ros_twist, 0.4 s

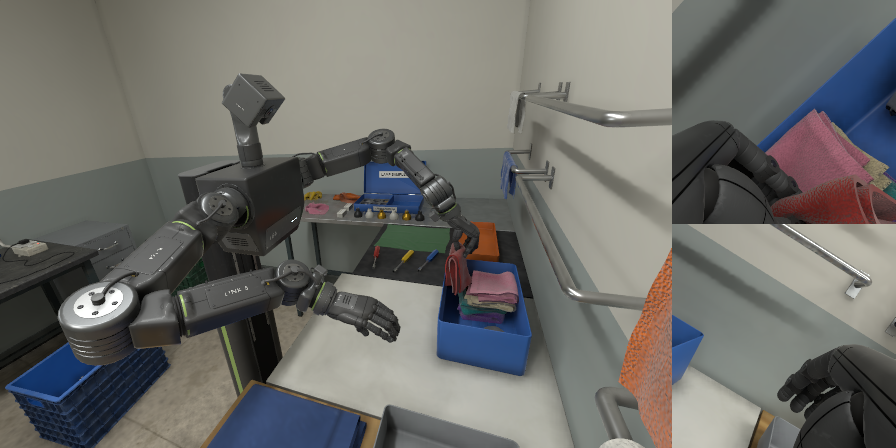R 473 -240 1012, 41 21 -89, 91 -5 41, 57, tips 12 4 105, 17 74 106, 3 74 105, -11 74 102, -23 75 91. L 620 165 991, -7 0 -100, -100 0 7, 5, tips 10 -26 105, 19 -43 106, 3 -44 106, -11 -41 103, -23 -40 92. Base. Camera 618 -715 1447, -38 84 -38, 92 38 -9

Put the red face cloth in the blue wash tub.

right_twist: {linear: {x: 0.000, y: 0.000, z: 0.000}, angular: {x: 0.00, y: 0.00, z: 0.00}}
right_gripper: {position: 0.057}
right_thumb: {thumb_x: 0.000, thumb_y: 0.000, thumb_z: 0.000}
right_index: {index_x: 0.000, index_y: 0.000, index_z: 0.000}
right_middle: {middle_x: 0.000, middle_y: 0.000, middle_z: 0.000}
right_ring: {ring_x: 0.000, ring_y: 0.000, ring_z: 0.000}
right_little: {little_x: 0.000, little_y: 0.000, little_z: 0.000}
left_twist: {linear: {x: 0.055, y: -0.001, z: -0.027}, angular: {x: -0.02, y: 0.07, z: 0.00}}
left_gripper: {position: 0.000}
left_thumb: {thumb_x: 0.000, thumb_y: 0.000, thumb_z: 0.000}
left_index: {index_x: 0.000, index_y: 0.000, index_z: 0.000}
left_middle: {middle_x: 0.000, middle_y: 0.000, middle_z: 0.000}
left_ring: {ring_x: 0.000, ring_y: 0.000, ring_z: 0.000}
left_little: {little_x: 0.000, little_y: 0.000, little_z: 0.000}
cmd_vel: {linear: {x: 0.000, y: 0.000}, angular: {z: 0.000}}
